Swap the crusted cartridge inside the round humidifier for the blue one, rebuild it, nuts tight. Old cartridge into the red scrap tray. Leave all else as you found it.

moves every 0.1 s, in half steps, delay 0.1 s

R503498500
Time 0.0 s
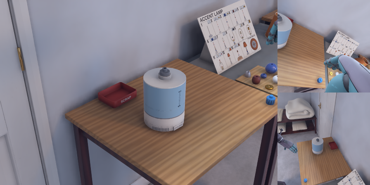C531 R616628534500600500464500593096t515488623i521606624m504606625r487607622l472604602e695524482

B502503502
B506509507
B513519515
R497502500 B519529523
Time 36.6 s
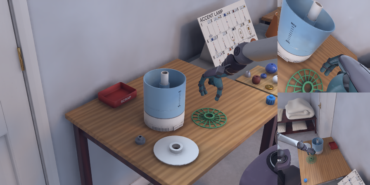C531 R565681557499600500431500572042t515518624i524576626m507574625r490540566l479539560e624592469

R451372499t500507499i500496499m500497499r500500499l500500499
R424388497t500502500i500498500m500499500r499500500l500500499
R401404497t500508498i500495499m500495499r500500498l500500498
R383426494t500498500i500500501m500500501r500500501l500500501
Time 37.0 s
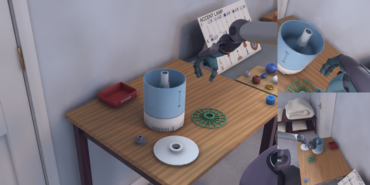C531 R555662557500600500431500573034t515523624i524572625m507572625r490540565l478539559e625592468

R372444494i500501500
R370462493
R374476495
R389488494
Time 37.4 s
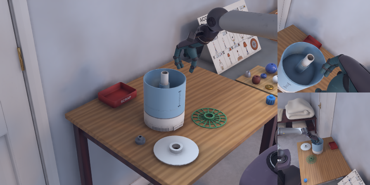C531 R535654556500600500431500573036t515521624i524573625m507572626r490540566l478539560e618591476

R408498495
R433504496
R456506496
hold
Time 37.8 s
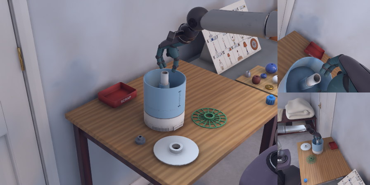C531 R522654556500600500431500573037t515521624i524573625m507572626r490540566l478539560e612591483

R492502499
hold
hold
hold
R503508499
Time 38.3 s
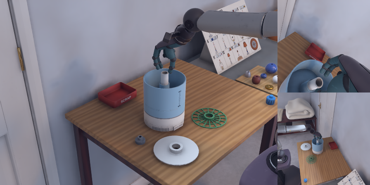C531 R521655555500600500431500573037t515521624i524573625m507572626r490540566l478539560e611591483

R502520501
R502534501
R502544501m500499500
R504546500t500505500i500498500m500497499r500500499l501500499
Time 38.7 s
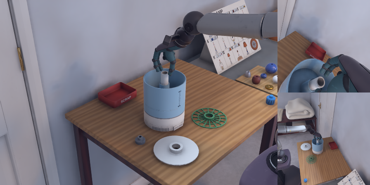C531 R521659556500600500431500573037t515521624i524573625m507572626r490540566l478539560e610591484

R503542499t500504500i500496500m500495500r500500499l501500500
R503534499t500504500i500496500m500495500r500501500
R503524499t500503500i500496500m500495500r500500501
R503516499t500503500i500496500m500495500
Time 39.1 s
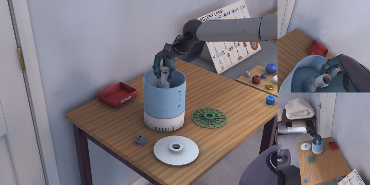C531 R521665556500600500431500573027t515525624i524569625m507566625r490540566l479539560e610591485

Rt500503500i500496500m500495500
R502502501t500498500i500495500m499500500
Ri500495500
Ri500495500
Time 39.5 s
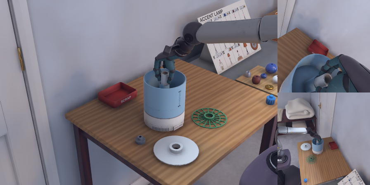C531 R521666556500600500431500573025t515525624i524564626m506565625r490540567l479539560e609591485

Rt500506499i499499499m500496499r500500499l500500499
Rt501511498i499497498m500494498r500500497l500500497
Rt501509499i499498499
R503490499t500510498i500496499m500495498r500500497l501500497
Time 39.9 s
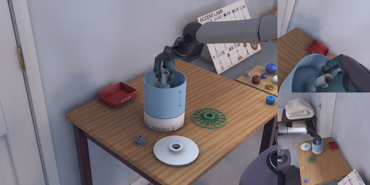C531 R521666556500600500431500573021t515527624i523563625m506563625r490540564l479539558e609591485

R503476499t500511498i499495499m500494498r500500497l501501497
R503446499r500500497
R503412499i499494498m500493498r500500497l500500498
R503382499t500511497r500500497l500500498
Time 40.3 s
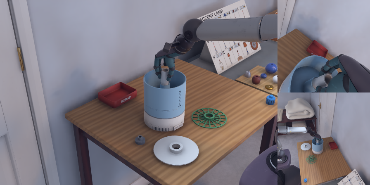C531 R521660556500600500431500573021t515527624i523563625m506563625r490540561l479540555e610591484

R503366499
R502370501r500501497l500501498
R500386500
R483406500
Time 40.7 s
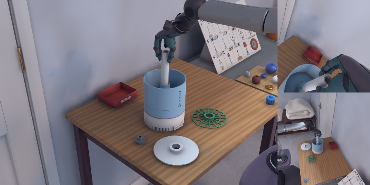C531 R521642556500600500431500573021t515527624i523562625m506563625r490540558l479540552e612591483

R451426499
R413448497t500512497i499496499r499501499l500501499
R381470498
R364496498
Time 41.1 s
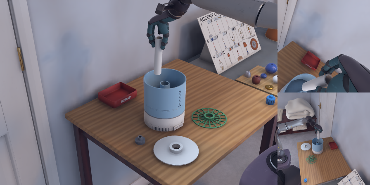C531 R510630555500600500431500573021t515527624i523563625m506563625r490541556l478541551e604592489

R356520497500500500500i500495499r500502499
R360546496
R369568495t500513497m500493497
R386590497t500515496i499494498m500492497
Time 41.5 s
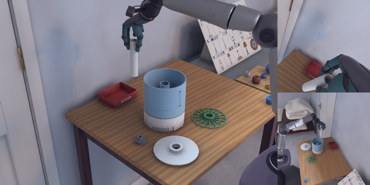C531 R487636555501600499431501573020t515527624i524562625m506563625r490543556l478541551e586599498

R403608497t500517495i499493498m500491496
R424626497
R443636498
R462642498
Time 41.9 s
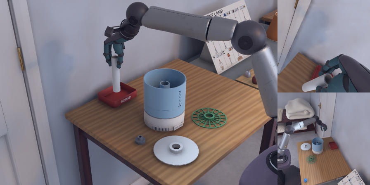C531 R474651555501600500431501573020t515527624i524562625m506563625r490543556l478541551e577603500

R479642499
R492634499t500514496i499495498
R500616500t501515496i498494498
R503592499t501516495
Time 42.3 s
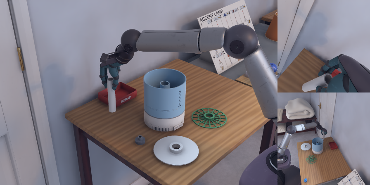C531 R470676555500600500431500573020t515527624i524562625m506563625r490543556l478541551e571607501

R503564499t500511497i499496499m500493497
R503538499
R503520499
R503510499t500506499i500498500m500497499
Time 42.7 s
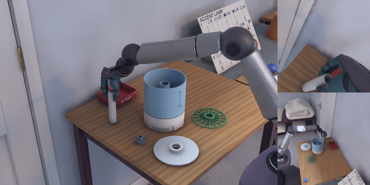C531 R470685555500600500431500573020t515527624i524562625m507563625r490543556l478541551e569609502

Rt500501500i499500500m499500500
R502500501t500498500i500502500m500502500
Rt500496500i500504500m500504500
hold
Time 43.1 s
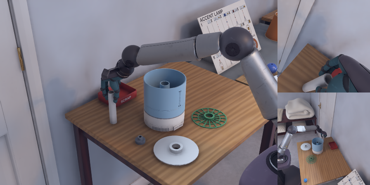C531 R470685555500600500431500573025t515525624i524565625m506565625r490543556l478541551e569609502

Rt500498500i500503500m500503500
Rt500501500i500502500m500502500r500499502l501498503
Ri500502500m500502500r500498506l500498505
Rr500498504l500499504
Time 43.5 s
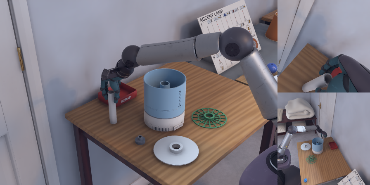C531 R470685555500600500431500573030t515524624i524568625m506569625r490542558l479540554e569609502

Rr500499506l500500502
Rr500499505l501500502
hold
Rl500500502
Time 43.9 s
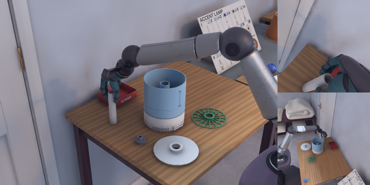C531 R470685555500600500431500573030t515524624i524569625m506569625r490540565l479539557e569609502

Rr500500501l500500502
R503496499t500497500i500503500m500503500
R503486499
R503470499i500503500l501500501
R503438499
R506410500t500496500i500505500m500504500
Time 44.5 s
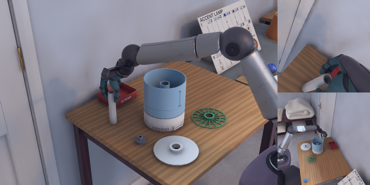C531 R470683554500600500431500573035t515521624i524572625m506572625r490540566l479539559e570608501

R515384501i500504500
R532376501
R559384501
R589402502
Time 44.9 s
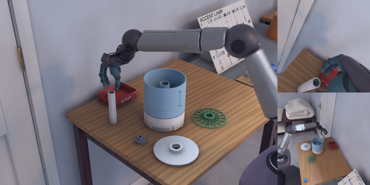C531 R472666555500600500431500573043t515518624i524576625m506576625r490540566l479539559e576604500

R614430503
R630456502
R638480503
R640496502
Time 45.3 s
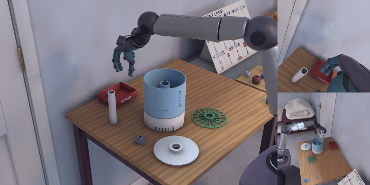C531 R487656555500600500431500573043t515518624i524576625m506576625r490540566l479539559e587598496

R636508502
R628518501
R611522501
R592524501
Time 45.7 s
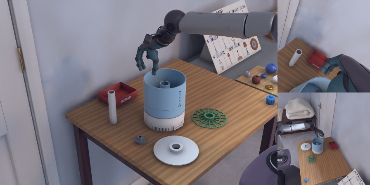C531 R508656555500600500431500572043t515518624i524576625m506576625r490540566l479539559e603593489

R566520501
R542516501
R523510500
hold
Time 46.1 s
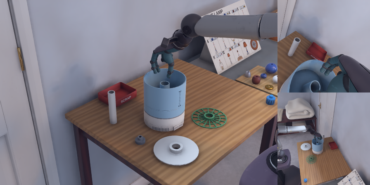C531 R520660556500600500431500572043t515518624i524576625m506576625r490540566l479539559e610591484

hold
hold
hold
R503510499
R504522500
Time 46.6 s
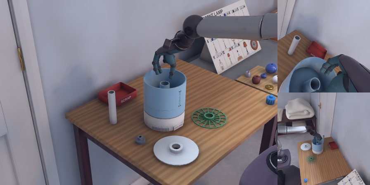C531 R521661556500600500431500573043t515518624i524576625m506576625r490540566l479539559e610591484

R504538500
R504544500t500502500i500499500m500499500
R503548499t500506499i499497499m500497499r500500499
R503546499t500505500i500495500m500495500r500500501
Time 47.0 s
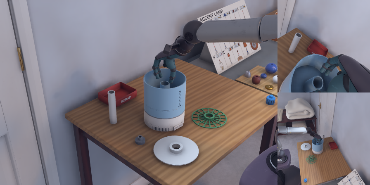C531 R521667556500600500431500572040t515520624i524575625m506575625r490540566l479539559e609591485

R503538499t500504500i500495500m500495500r500500501
R502526501i500496500m500496500
Rt500503500i500495500m500499500
R503508499t501506499i500497499m500496499r500500499
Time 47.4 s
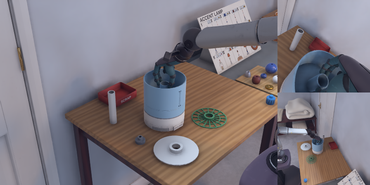C531 R521672556500600500431500573033t515523624i524570625m506571625r490540567l479539559e608592486

Rt502520495i499491498m500490497r500500497l500500498
R503502499t503531489i498486496m499484494
Rt503533488i498484496m499484494r500500497l500500497
Ri498483495m499482493r500500497
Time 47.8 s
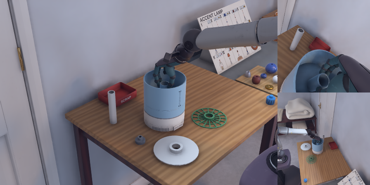C531 R521672555500600500431500572029t514526624i524569625m506570625r490540564l479539557e608592486

Rt505533488r500500497l501501498
Rr500500497l501501498
R502492501r500500497l500501498
R503478499
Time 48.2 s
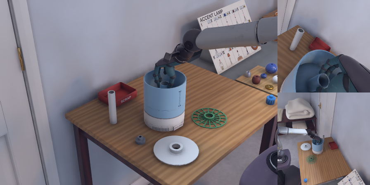C531 R521672555500600500431500572028t514525624i525568625m506569625r490540560l479541554e608592486

R502452501m500483494r500501497l500500498
R502420501
R508408514t503533487l500501498
R517412534
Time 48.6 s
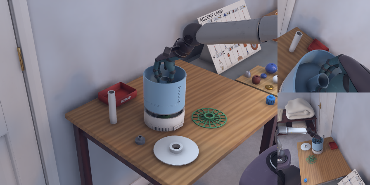C531 R521663556500600500431500573028t516525624i525568625m506569625r490541557l479541552e610591484

R528438566r499501499l500501499
R541468601
R551498626
R556518639r500502499
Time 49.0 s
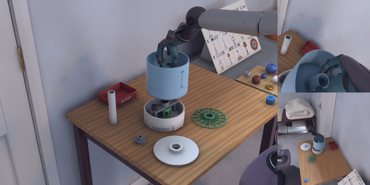C531 R525656566500600500431500573028t516525624i525569625m506569625r490542556l478542551e609592486

R557532642
R558540640
R557546637
R557550637
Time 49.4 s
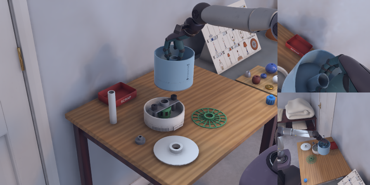C531 R535662591500600499431501572028t516525624i525569625m506569625r490543556l478542551e603595500

R557554637
R556558635
R553562631
R551566624
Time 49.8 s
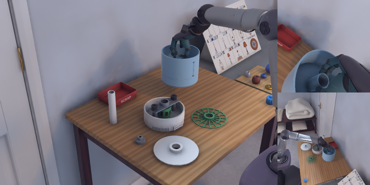C531 R543671613500600499431501572028t516525624i525569625m506569625r490543556l478542551e600602517

R547568612
R539564594
R528556566
R517544541
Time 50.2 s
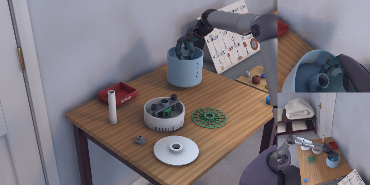C531 R549682629500600499431501572028t516525624i525569625m506569625r490543556l478542551e601610531

R510530519
R504516506
R502508501t501517495i498491498m500491497
Rt499500500i500499500m500499500
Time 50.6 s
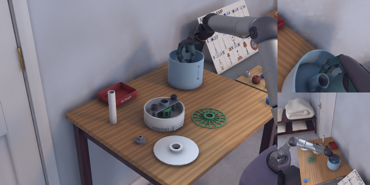C531 R550686632500600500431500572029t516525624i525569625m506569625r490543556l478542551e601613533

Rt500498500i500502500m500502500
Rt500497500i500504500m500504500
Rt500498500
hold
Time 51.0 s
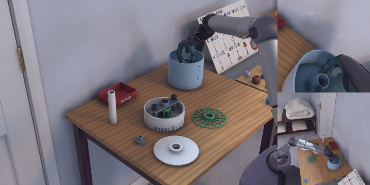C531 R551686632500600500431500573036t516521624i524573625m506573625r490543556l478542551e601613533

Rt500498500i500499500r500499502l500499501
Rt500499500i500499500r500496503l500500503
Ri499500500r500499505l500499504
Rm500499500r500499503
Rr500501505l501497504
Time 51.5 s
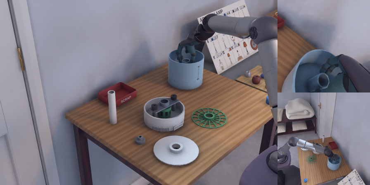C531 R551687632500600500431500573037t516520624i524572625m506573625r490541560l478541555e601613533

Rl501498503
R501496498t500497500i500503500m500503500r500501503l501499503
R501482498r500500502
R501464498500502500500t500504500i500496500m500496500r500499502l500500502
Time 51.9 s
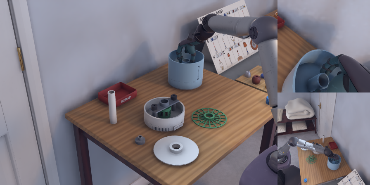C531 R550686632500600500431500573040t515519624i524574625m506574625r490541564l479539558e601613533

R500438496500518500500t500510499m500494499r500499501l500501500
R498420489500540500500t500505500i500496500m500496500r500499501l500500501
R490412464501568498500t500509498i500496499m500495498r500500499l500500499
R482414440501590498500t501519495i499490498m500490497r500500497l500500497
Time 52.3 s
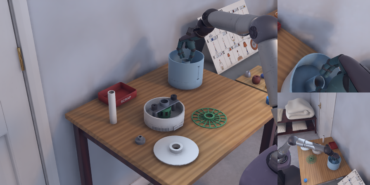C531 R550678631500600499440501580029t515525624i523570625m506570625r490540566l479539559e597609527

R475434414501604498500t500503500i500498500m500498500r499500500l501500500
R471454397502610501500t499492502i500503501m500504502r500500502
R471478386502614501500t499487503r500500502l500500502
R469494384503614499500
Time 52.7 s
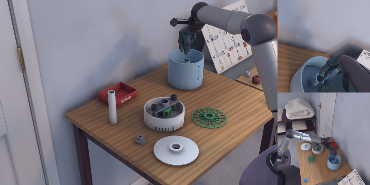C531 R546668618500600499490501599024t515529624i523567625m506568625r490540566l479539559e584603508

R470508382501616498500
R467518383501614498500
R470526382501614498500
R469532384501614498500
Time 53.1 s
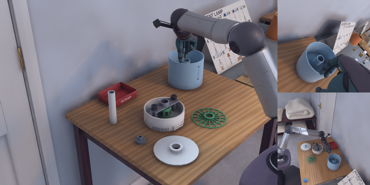C531 R541669600498600499550501587029t515524624i523569625m506569625r490540566l478539560e571606496

R469536384499614497500
R469542385499614497500
R470544388497612497500
R470546392496608499500
